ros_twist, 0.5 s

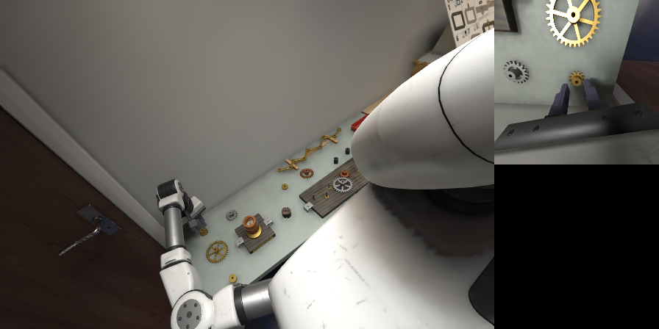R 725 251 42, 0 -1 -100, -21 98 -1, 29. Base. Camera 148 202 746, 68 -26 -68, -56 -79 -26

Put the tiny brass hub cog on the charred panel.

twist: {linear: {x: -0.003, y: 0.000, z: -0.034}, angular: {x: 0.00, y: 0.00, z: 0.00}}
gripper: {position: 0.029}
cmd_vel: {linear: {x: 0.000, y: 0.000}, angular: {z: 0.000}}
